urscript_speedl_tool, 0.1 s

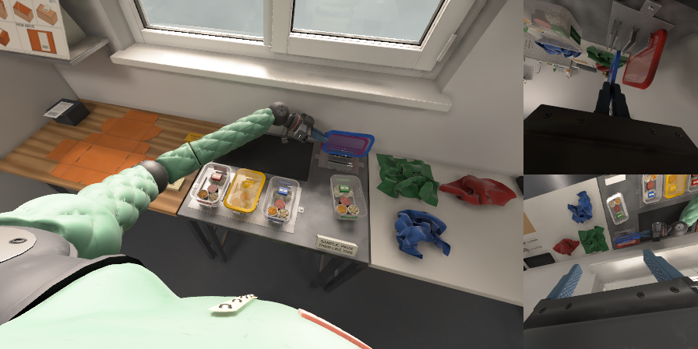R 402 115 486, 0 100 0, -97 0 26, 110. L 244 615 630, 89 40 -22, 22 4 97, 6. Head 15 53. Camera 1573, 0 80 59, 100 0 0

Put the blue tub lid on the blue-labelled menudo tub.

speedl(in_tool([0.003, 0.003, -0.002, 0.00, 0.00, 0.00]), a=5) # right
rq_move(0) # right
speedl(in_tool([-0.005, -0.190, -0.049, -0.20, -0.36, -0.54]), a=5) # left
rq_move(247) # left
set_head([0.00, 0.00])
